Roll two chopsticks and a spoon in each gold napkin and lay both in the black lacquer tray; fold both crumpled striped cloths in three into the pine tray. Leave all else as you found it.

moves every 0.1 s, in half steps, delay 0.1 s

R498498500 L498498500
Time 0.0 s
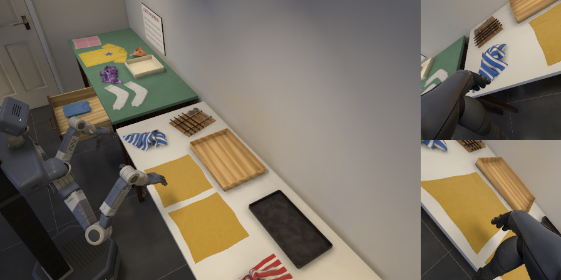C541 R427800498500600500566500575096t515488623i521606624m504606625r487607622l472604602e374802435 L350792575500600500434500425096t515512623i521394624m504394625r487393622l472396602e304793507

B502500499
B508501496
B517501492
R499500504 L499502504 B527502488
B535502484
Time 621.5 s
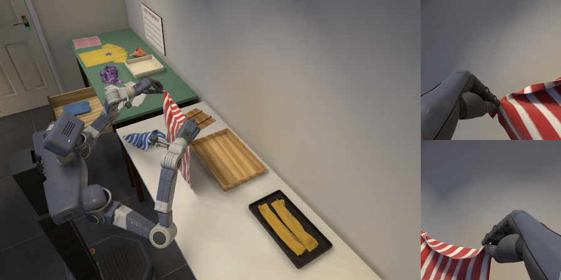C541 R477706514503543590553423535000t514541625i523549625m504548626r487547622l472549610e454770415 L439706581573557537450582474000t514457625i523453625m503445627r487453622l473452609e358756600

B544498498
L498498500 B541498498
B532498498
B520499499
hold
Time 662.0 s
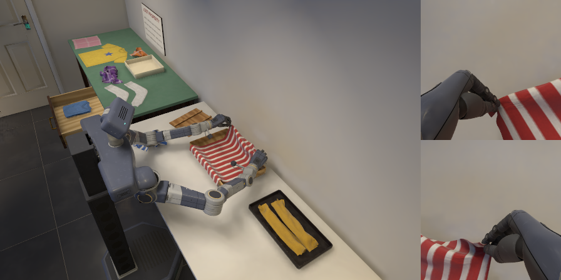C541 R571803566524551583551421533000t514541625i523549625m504548626r487547622l472549610e503774456 L532803634570562536445579472000t514456625i523453624m503445627r487453622l473452609e405811606

R510502504 L507502507
R511504504 L509504510
R510504504 L507504509
R506504501 L503504507
R498502498 L498502502
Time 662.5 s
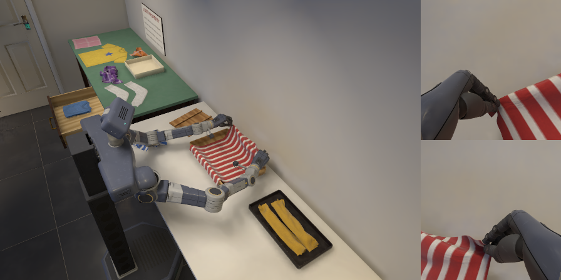C541 R574804567524551583551421534000t514541625i523549625m504548626r487547622l472549610e504774460 L534805636570562536445579472000t514456625i523453624m503445627r487453622l473452609e406810606

R491504494498500502500 L491502494500500502500
R483504491495502505500 L483502491497500504500
R478502488495502505500 L479504490497500506500
R478502486495502505500 L478504488497500508500
R478506488495502505500 L478504486497500508500
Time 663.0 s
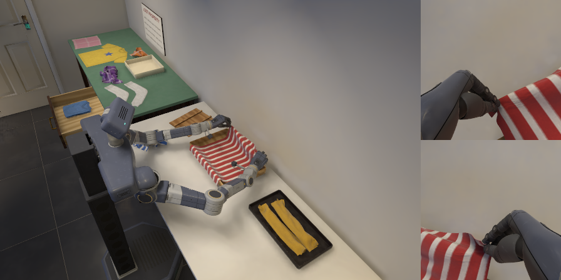C541 R571806565523554581554424535000t514541625i523549625m504548626r487547622l472549610e503774457 L531806634568565535443576471000t514456625i523453624m503445627r487453622l473452609e404810607

R476506488495502505500 L478506488497500506500
R476506488495500505500 L478508488497500506500
R476508488495500503500 L478508488497500506500
R476508488495502503500 L478508488497500506500
R476510488495504503500e491518480 L478510488497500506500
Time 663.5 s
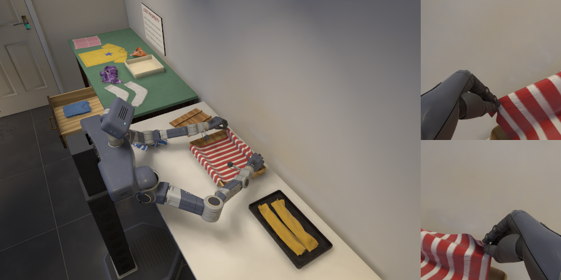C541 R565809562522559578558428538000t514541625i523549625m504548626r487547622l472549610e501776449 L525808631564569533438572468000t514456625i523453624m503445627r487453622l473452609e400811608

R476510488495502503500e491520482 L476510486497500506500
R476510488493502503500e487532482 L476510486497500506500
R474512485493502505500e483540481 L476512486497500506500
R472512487495502505500 L476514486497500506500e485500506
R472514487495502503500 L474514485497500506500e483502503
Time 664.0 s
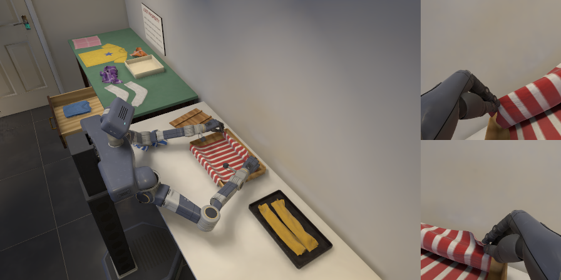C541 R559812558521564574562433540000t514541625i523549625m504548626r487547622l472549610e497785443 L519812627560573531435568466000t514456625i523453624m503445627r487453622l473452609e395813609

R474514487495502503500 L476514488497500506500
R476512488495500503500 L478516488497500506500
R478514488495502503500 L478516488497500506500
R478516488493502503500 L478514488497500506500
R478516488493502503500 L480516488497500506500
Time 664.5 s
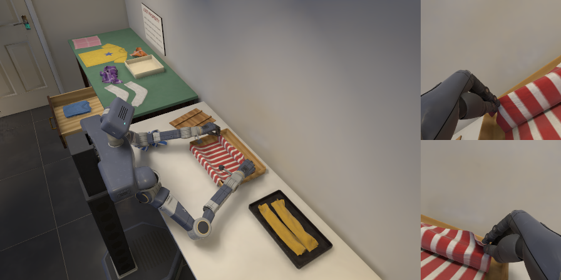C541 R553817555520568571565437542000t514541625i523549625m504548626r487547622l472549610e487803441 L513816624557577529431564465000t514456625i523453624m503445627r487453622l473452609e390815608

R480514488495502503500 L480516486497500506500
R479516490495502503500 L481516491497500506500
R481514493495502503500 L483514491
R487510494 L487510492499500504500
R491504494498500502500 L491506494
